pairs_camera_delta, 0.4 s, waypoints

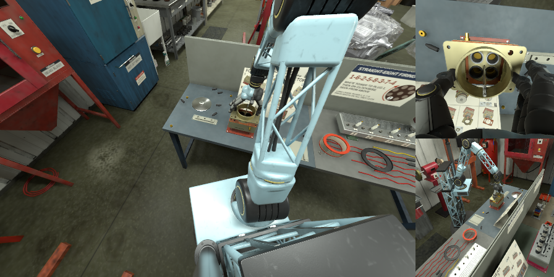R 240 -176 867, -2 57 82, -96 -24 14, 111, tips 0 -70 176, 30 94 176, 0 65 178, -30 102 174. Base. Camera 1615, 0 -55 -83

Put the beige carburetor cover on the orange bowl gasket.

position x=-1 y=+6 z=+8 rotation rx=+0.0 ry=+0.0 rz=-0.1 grip=-15 thumb thumb_x=+0 thumb_y=+22 thumb_z=+1 index index_x=+0 index_y=+0 index_z=+0 middle middle_x=+0 middle_y=-33 middle_z=-2 ring ring_x=+0 ring_y=+7 ring_z=-5 | base forward=+0 left=+0 turn_left=+0.0
